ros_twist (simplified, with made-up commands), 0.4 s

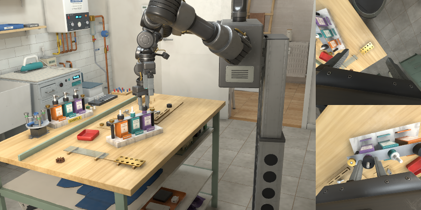R 524 -30 147, 0 0 -100, 63 78 0, 33. L 420 291 335, 0 0 -100, -39 92 0, 110. Base. Camera 96 1659 709, 20 -93 -30, -98 -19 -3

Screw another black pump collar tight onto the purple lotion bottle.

right_twist: {linear: {x: 0.000, y: 0.000, z: -0.003}, angular: {x: 0.00, y: 0.00, z: 0.00}}
right_gripper: {position: 0.000}
left_twist: {linear: {x: 0.000, y: 0.000, z: 0.000}, angular: {x: 0.00, y: 0.00, z: 0.00}}
left_gripper: {position: 0.110}
cmd_vel: {linear: {x: 0.000, y: 0.000}, angular: {z: 0.000}}
